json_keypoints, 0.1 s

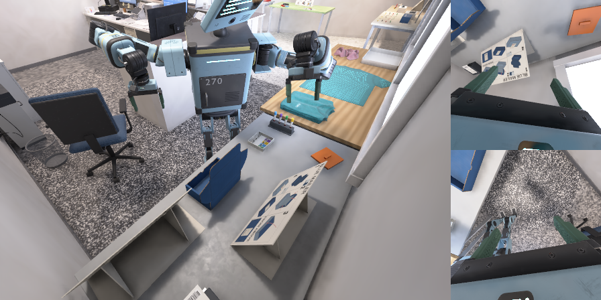R 298 -384 347, 0 0 -100, -1 -100 0, 110. L 496 260 425, 45 -2 -89, 3 100 0, 110. Base. Camera 1165 -195 860, -70 13 -70, 19 98 -1
{"right": {"points": [298.5, -383.9, 467.0, 298.9, -318.8, 347.0, 298.1, -448.8, 347.0]}, "left": {"points": [441.8, 262.4, 532.2, 497.9, 325.2, 424.8, 493.3, 195.2, 425.2]}, "base": [0.0, 0.0, 0.000]}

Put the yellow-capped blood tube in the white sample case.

{"right": {"points": [298.2, -384.0, 467.2, 298.7, -318.9, 347.3, 297.9, -448.9, 347.2]}, "left": {"points": [436.6, 260.9, 517.1, 487.7, 306.6, 408.8, 482.2, 216.8, 405.7]}, "base": [0.0, -0.2, 0.000]}
